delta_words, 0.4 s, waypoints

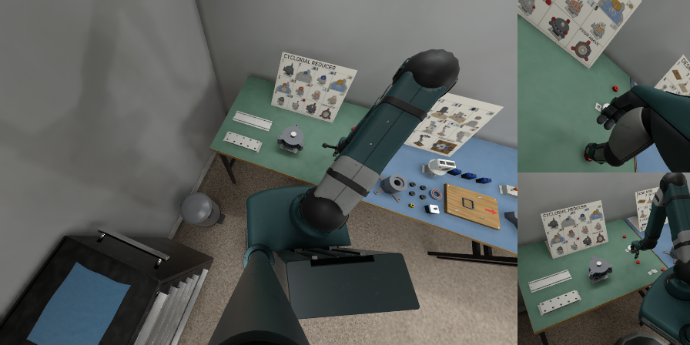R 417 820 440, 3 100 -2, 56 0 83, 34, tips 15 23 124, 21 71 125, 4 72 125. Base. Camera 926, 0 93 36, 100 0 0

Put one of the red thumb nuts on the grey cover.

R right 50 down 39 near 22 tipaway 1 cw 9 tipleft 1 open 4t500497500i500502500m500501500 B500500500
